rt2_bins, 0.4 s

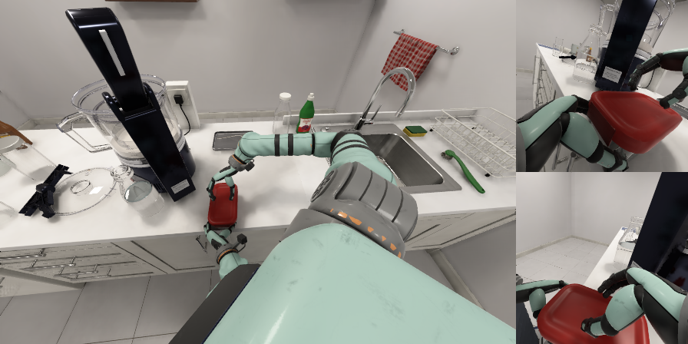R 347 -237 96, -37 44 -82, 76 65 0, 46, tips 13 10 105, 17 68 105, 3 69 105. L 312 -194 20, 45 -78 -44, -87 -50 0, 67, tips 13 1 105, 17 -79 105, 3 -78 105. Camera 53 -63 601, 41 -51 -75, -77 -64 2

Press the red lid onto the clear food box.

0 128 129 119 128 128 128 109 128 128 128 128 128 128 128 128 128 128 128 128 128 128 128 89 128 128 128 128 128 128 128 128 128
